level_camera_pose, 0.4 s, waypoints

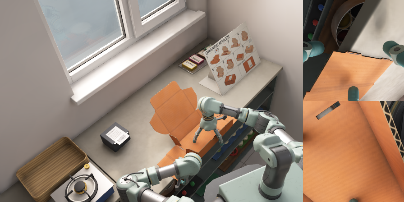R 150 1275 984, 3 100 -3, -27 -2 -96, 142, tips 0 -82 146, 70 40 146, -71 42 147. L -50 1279 774, -35 87 35, -92 -25 -30, 90, tips 0 53 147, 45 -26 146, -46 -27 146. Base. Camera 1291, -9 70 71, 99 13 0
R538819496503600497473498404142t500500500i500500500m500500500 L487820443465587535408475470090t500500500i500500500m500500500 B500500500

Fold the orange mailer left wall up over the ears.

R538822496506600494473496404134t500508503i499499500m510490504 L483806448467587536412485455091i501500500
